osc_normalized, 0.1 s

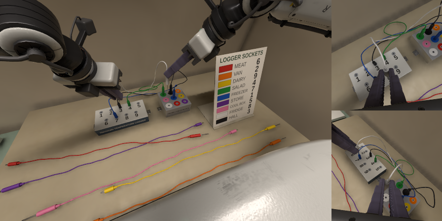R 472 -158 1092, 47 43 -77, 68 -73 1, 12. L 484 37 1030, 45 -17 -88, -37 -93 -1, 12. Base. Camera 142 -26 1303, 61 -22 -76, -34 -94 0

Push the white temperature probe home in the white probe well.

[0.005, -0.010, -0.124, 0.019, -0.028, -0.019, 1.00, 0.022, 0.004, -0.049, -0.024, -0.099, 0.157, 1.00, 0.000, 0.000, 0.000]
